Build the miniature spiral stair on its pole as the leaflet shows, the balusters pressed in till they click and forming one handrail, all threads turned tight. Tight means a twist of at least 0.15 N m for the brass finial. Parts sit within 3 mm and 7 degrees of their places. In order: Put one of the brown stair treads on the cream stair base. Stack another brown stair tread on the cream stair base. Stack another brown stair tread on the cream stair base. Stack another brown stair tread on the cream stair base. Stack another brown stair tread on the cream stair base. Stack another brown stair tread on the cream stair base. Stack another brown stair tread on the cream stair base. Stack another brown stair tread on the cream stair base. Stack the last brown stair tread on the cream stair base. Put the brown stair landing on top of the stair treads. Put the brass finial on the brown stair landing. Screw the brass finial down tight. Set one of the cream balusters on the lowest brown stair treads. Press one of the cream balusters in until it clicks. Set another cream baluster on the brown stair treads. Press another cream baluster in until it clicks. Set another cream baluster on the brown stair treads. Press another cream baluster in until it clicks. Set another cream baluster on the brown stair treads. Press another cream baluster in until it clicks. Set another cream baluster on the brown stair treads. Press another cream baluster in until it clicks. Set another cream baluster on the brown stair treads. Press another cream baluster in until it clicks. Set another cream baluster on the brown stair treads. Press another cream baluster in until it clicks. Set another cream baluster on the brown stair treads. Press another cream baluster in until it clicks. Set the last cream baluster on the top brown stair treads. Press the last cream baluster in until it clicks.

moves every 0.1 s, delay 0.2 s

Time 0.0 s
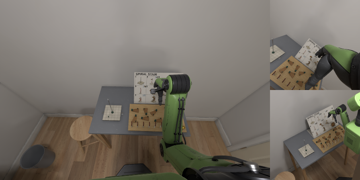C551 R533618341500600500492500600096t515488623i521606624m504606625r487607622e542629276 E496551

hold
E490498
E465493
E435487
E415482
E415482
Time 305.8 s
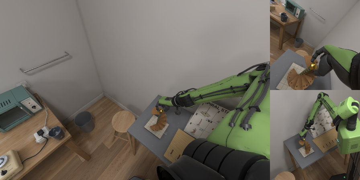C546 R547654355499600501427499568006t499533624i531563625m506544569r490541562e602549311 E471546

Rt511508499i494490497
Ri495491497
Rt510506499
Rt511506498i494492496
Rt512506498i493492496
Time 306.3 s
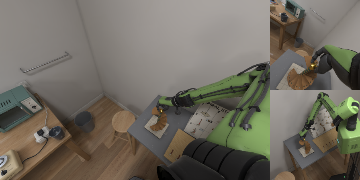C546 R547654355499600501427499568000t502537624i527560625m506544569r490541562e602549311 E471546

Rt514506497
Rt514507498i494490497
Rt513508497i495489496
Rt513510497
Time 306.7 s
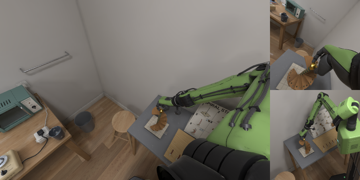C546 R547654355500600501427499568004t506534623i521564625m506544569r490541562e602549311 E471546

Rt508496501i497501500
Rt506493501i499505500
Rt505491501i499506500
Rt500495500i503504500
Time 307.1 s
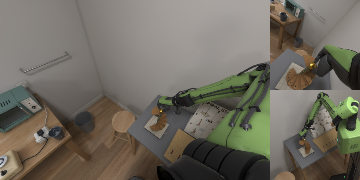C546 R547654355500600501427499568007t511532623i516565625m506544569r490541562e602549311 E471546

Rt492499500i508500500
Rt487504500i513496500
Rt486508500i513493500
Rt492509500i507492500
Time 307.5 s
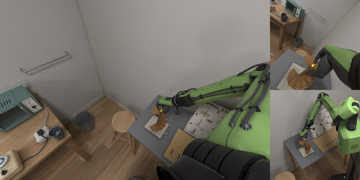C546 R547654355499600501427499568015t510526624i521569625m506544569r490541562e602549311 E471546

Rt501510500i500491499
Rt508512499i494488497
Rt510512498i493488496
Rt511507499i495491497
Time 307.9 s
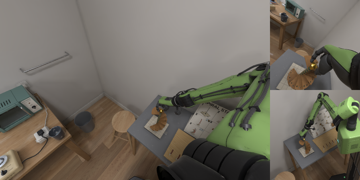C546 R547654355499600501427499568001t501536624i530560625m506544569r490541562e602549311 E471546

Ri495491497
Rt512506499i495492497
Rt512506498i494492496
Rt513507497i494491496
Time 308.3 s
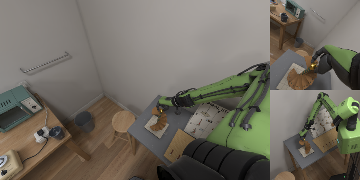C546 R547654355499600501427499568000t503537624i526561625m506544569r490541562e602549311 E471546

Rt513507497i493491496
Rt513508497
Rt513509497i495489496
Ri498489497
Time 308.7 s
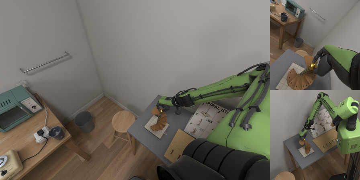C546 R547654355500600501427499568004t507535623i519564625m506544569r490541562e602549311 E471546

Rt507494501i498503500
Rt506491501i500506500
Rt504492501i501506500
Rt496497500i506503500
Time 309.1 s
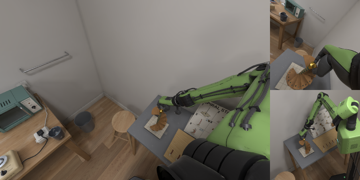C546 R547654355499600501427499568012t514528624i515568625m506544569r490541562e602549311 E471546

Rt488502500i511498500
Rt485506500i514494500
Rt489508500i510492500
Rt498509500i503491500
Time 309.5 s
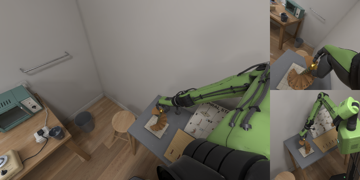C546 R547654355499600501427499568012t504529624i526567625m506544569r490541562e602549311 E471546

Rt506511499i496489498
Rt510512499i493487497
Rt510507499i494491497
Rt510507499
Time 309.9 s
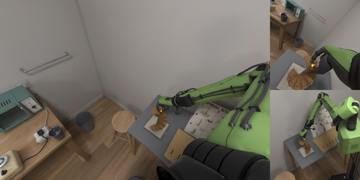C546 R547654355499600501427499568000t502537624i528559625m506544569r490541562e602549311 E471546

Rt511507499i495492497
Rt511506498i494492496
Rt512507498i493492496
Rt513507497i493491496
Rt514508497i494490496
